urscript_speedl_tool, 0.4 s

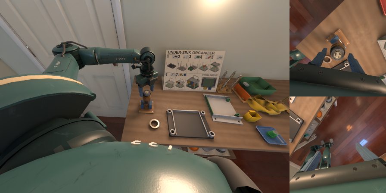R 462 250 -72, 0 100 0, 79 0 -62, 110. L 11 392 406, 0 100 -1, 80 0 60, 68. Base. Head 38 47. Camera 546, 0 73 68, 100 0 0

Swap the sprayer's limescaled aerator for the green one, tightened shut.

speedl(in_tool([0.000, 0.000, 0.000, 0.00, 0.00, 0.00]), a=5) # right
rq_move(0) # right
speedl(in_tool([-0.001, -0.001, 0.000, 0.00, 0.00, 0.00]), a=5) # left
rq_move(190) # left
set_base([0.000, 0.000, 0.000])
set_head([0.00, 0.00])
